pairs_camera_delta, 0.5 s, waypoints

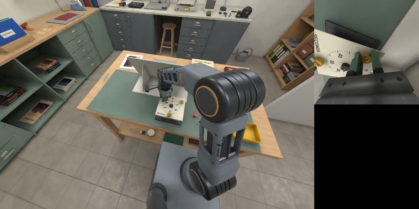R 43 -43 675, 0 56 83, -31 -79 53, 24. Camera 630, 0 -56 -83

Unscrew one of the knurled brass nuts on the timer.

position x=+0 y=+0 z=+0 rotation rx=+0.0 ry=-9.5 rz=-14.2 grip=+10
